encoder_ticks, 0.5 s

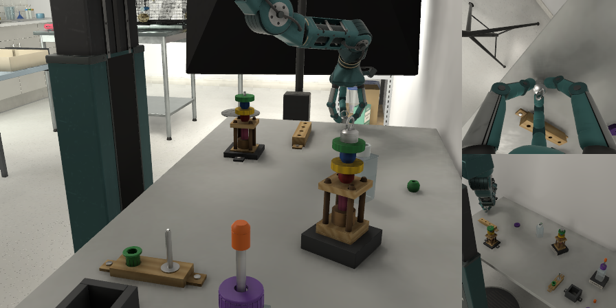R joints -43 34 50 37 -68 108, 408 393 33, 0 -1 -100, 27 -96 1, 20, tips 0 -16 152, 16 10 152, -17 10 152. Torso joints 756. Base. Camera 494 -932 372, -29 90 -33, 95 30 -1
1556,2432,2621,2474,1275,3282,20,0,-16,152,16,10,152,-17,10,152,756,0,0,2048

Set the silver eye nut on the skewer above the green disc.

1585,2418,2795,2492,1033,3225,5,0,-6,148,5,3,147,-5,3,146,756,0,0,2048
